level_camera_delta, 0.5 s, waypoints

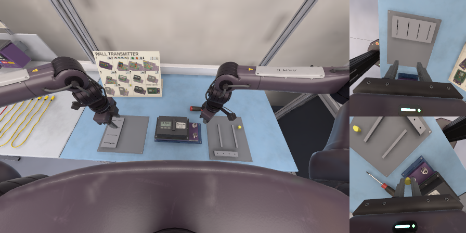R 168 546 289, 0 100 0, -67 0 -74, 16. L -288 507 262, 0 100 0, -1 0 100, 50. Base. Head 0 60. Camera 692, 0 87 49, 100 0 0

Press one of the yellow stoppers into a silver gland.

R452537516500500500484 L499500500500500500500 B500500500
